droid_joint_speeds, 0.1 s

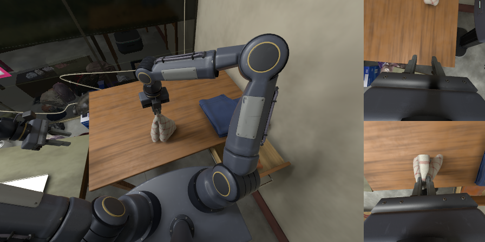R joints -3 36 40 96 -40 72 55, 428 -20 1006, 3 4 -100, 6 -100 -3, 11. L joints 33 23 -2 86 12 76 -125, 421 382 975, 3 -53 -85, -100 -6 0, 38. Torso joints 505. Base. Head -17 57. Camera 39 -19 1505, 51 -16 -84, -30 -96 0

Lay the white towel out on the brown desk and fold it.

[0.01, -0.05, 0.01, -0.04, -0.01, 0.01, -0.04, 0.94, -0.01, -0.01, 0.02, 0.05, 0.07, -0.04, 0.03, 0.62, 0.000, 0.000, 0.000, 0.00, 0.00, 0.00]
